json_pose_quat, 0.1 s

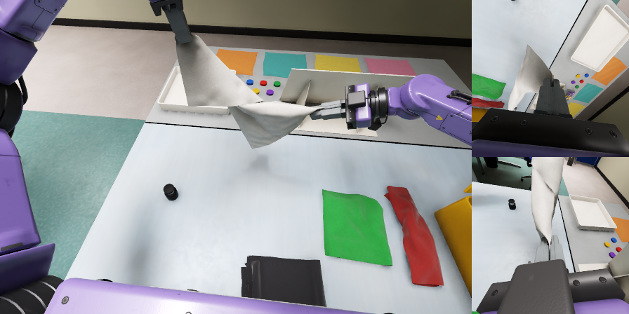R 560 -161 299, 19 87 -45, 93 -1 37, 6. L 569 162 479, 25 -10 -96, 94 27 21, 3. Base. Head 6 54. Camera 123 7 683, 58 6 -81, 10 -100 0
{"right": {"position": [0.560, -0.161, 0.299], "rotation": [0.235, -0.534, -0.664, -0.467], "gripper": 0.006}, "left": {"position": [0.569, 0.162, 0.479], "rotation": [0.130, 0.602, 0.787, 0.036], "gripper": 0.003}, "base": [0.000, 0.000, 0.000], "head": [0.100, 0.950]}

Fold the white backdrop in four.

{"right": {"position": [0.579, -0.177, 0.323], "rotation": [0.211, -0.527, -0.695, -0.441], "gripper": 0.000}, "left": {"position": [0.584, 0.173, 0.460], "rotation": [0.146, 0.627, 0.765, 0.041], "gripper": 0.006}}
